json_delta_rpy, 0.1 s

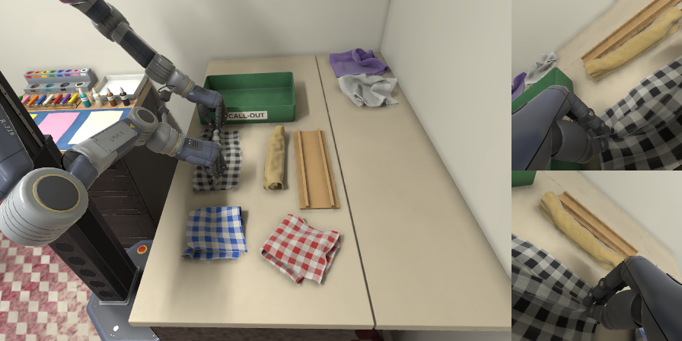R 426 -19 45, 14 7 -99, 98 9 15, 0, tips 14 40 125, 24 48 125, 5 51 125, -10 43 56, -22 42 51. L 407 195 45, 15 -5 -99, -99 0 -15, 1, tips 13 -35 126, 24 -49 125, 5 -53 126, -10 -43 56, -22 -42 51. Base. Camera 602 -631 641, -8 71 -70, 100 4 -7

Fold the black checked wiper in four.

{"right": {"position": {"x": 0.5, "y": 0.4, "z": -0.2}, "rotation": {"roll": 0.2, "pitch": -0.1, "yaw": 0.0}}, "left": {"position": {"x": 0.6, "y": -0.3, "z": -0.2}, "rotation": {"roll": 0.0, "pitch": -0.2, "yaw": 0.0}, "grip": 0.00}}
